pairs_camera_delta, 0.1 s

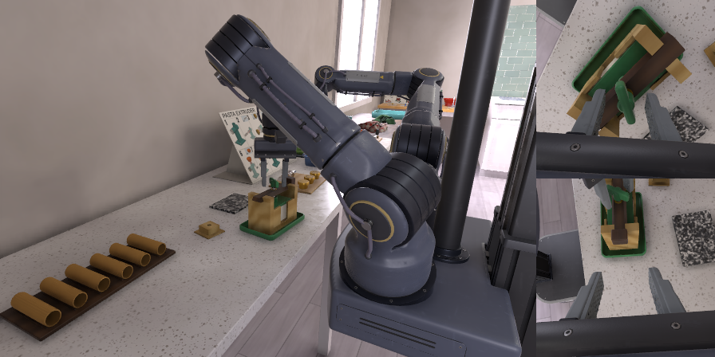R 110 -118 1062, -33 92 -21, -83 -18 53, 50. L 16 9 944, -2 95 32, -100 -1 -4, 44. Base. Camera 432, 1 -95 -31

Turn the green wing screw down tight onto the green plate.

R: position x=+0 y=+0 z=+0 rotation rx=+0.1 ry=+0.0 rz=+0.1 | L: position x=+0 y=+0 z=-1 rotation rx=+0.0 ry=+0.4 rz=+0.1 grip=+14 | base forward=+0 left=+0 turn_left=+0.0
